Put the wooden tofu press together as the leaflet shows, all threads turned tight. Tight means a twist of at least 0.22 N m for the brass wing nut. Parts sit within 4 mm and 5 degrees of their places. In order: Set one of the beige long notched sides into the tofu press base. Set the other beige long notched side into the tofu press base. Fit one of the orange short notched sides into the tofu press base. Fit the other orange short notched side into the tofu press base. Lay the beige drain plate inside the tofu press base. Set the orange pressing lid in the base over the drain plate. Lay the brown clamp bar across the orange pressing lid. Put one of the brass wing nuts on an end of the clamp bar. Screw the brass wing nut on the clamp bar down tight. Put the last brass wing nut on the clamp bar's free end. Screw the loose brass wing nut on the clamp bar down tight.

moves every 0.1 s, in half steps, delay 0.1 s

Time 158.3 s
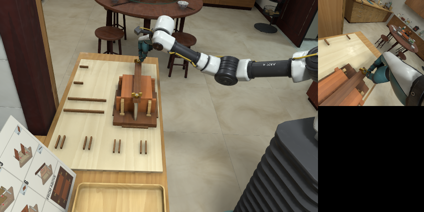C539 R496652519487599495457499590000t515537625i516553626m506545562r490543556l478542551e585635479

Rt500494500i499504501
Rt500483499i498522500m500499505r500498504l500499504
Rt500481500i499523499m500498507r500499504l500499503
Rt500488500i500517498m500499505r500498507l501498506
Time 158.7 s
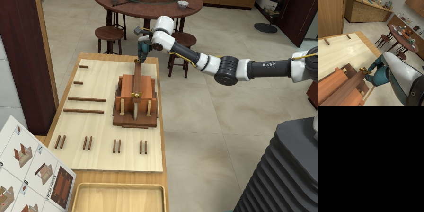C539 R495652519487599495457499590019t515523624i515568627m506544566r490541559l478541553e585635479

Rt500496500m500498505l500499503
Rt500501500i500501500m500500505r500500504l500500503
Rm500500505r500500502l500500502
Ri500499500r500500502
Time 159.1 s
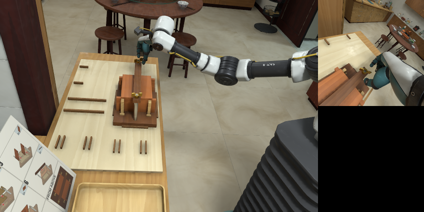C539 R495652519487599495457499590026t515519624i515575625m506543573r490541564l478540557e586635479

Ri500499500r500500502
Rr500500502l501500501
hold
hold
Rl500500501
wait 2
R504494501
hold
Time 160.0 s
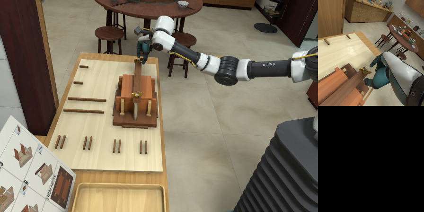C539 R495652519487599495457499590025t515519624i515574625m506543574r490541566l479539560e586635479

hold
R503496497
hold
R508496488500496500500
R515494476503490500500
R526494467506484500500
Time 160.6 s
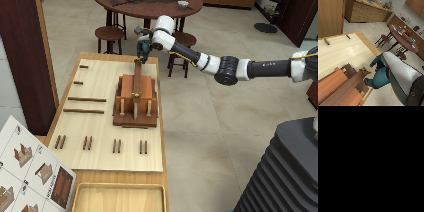C539 R496652519487599495456499590025t515519624i515574625m506543574r490541566l479539560e586635480

R531496466504482498500
R527498465504482498500
R514498462504482498500
R497498461504480498500
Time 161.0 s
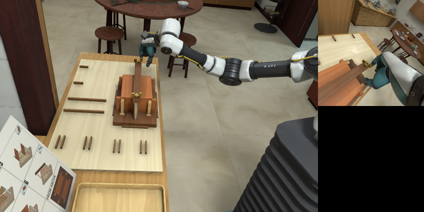C539 R501652512489599498445496584027t515519624i515578626m506543574r490541566l479539560e594640485

R482496466504480498500i500495500
R469496478504480498500i501494500
R458498493504480498500i502496500
R463500516504482498500
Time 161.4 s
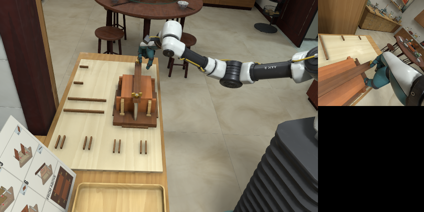C539 R497652508490600499435494576024t515519624i514572625m506543574r490541566l479539560e590640480

R476500534504482498500i501502500
R496498544506482500500i500505500
R518498544506480500500i500506500
R534498534506482500500i499506500
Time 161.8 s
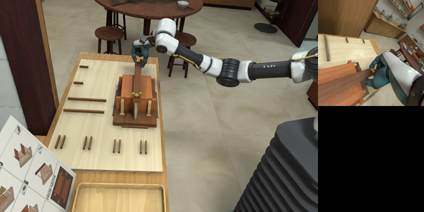C539 R493653513492600501426493567023t515519624i516570625m506543574r490541566l479539560e590637484

R546494521506482500500i499505501
R547494501504482498500
R543494481504482498500i499500500
R529496467504482498500i499497500
